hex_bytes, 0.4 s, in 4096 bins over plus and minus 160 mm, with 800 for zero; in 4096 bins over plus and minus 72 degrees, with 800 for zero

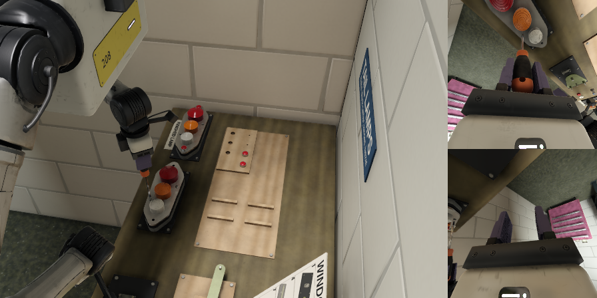R -327 894 526, -32 90 30, -67 0 -74, 44. L -223 809 793, 0 100 -1, 40 -1 -92, 31. Camera 1010, -1 70 72, 100 1 0

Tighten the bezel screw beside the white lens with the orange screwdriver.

80080080080080080087F8048008078107FF547FEA
